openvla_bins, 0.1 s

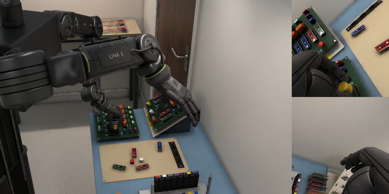R 80 49 893, -3 84 54, 97 16 -19, 81, tips 13 -10 103, 18 89 104, 3 90 105, -11 90 102, -24 88 86. L -137 129 1545, -3 85 53, -97 11 -23, 11, tips 13 -26 105, 20 -50 106, 6 -50 106, -8 -35 50, -18 -34 45. Base. Camera 1020, 3 -84 -54

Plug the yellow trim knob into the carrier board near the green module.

128 128 128 128 128 128 255 128 128 128 128 128 128 128 128 128 128 128 128 128 128 128 118 119 142 128 128 128 0 128 128 128 128 128 128 128 128 128 128 128 128 128 128 128 128 128 128
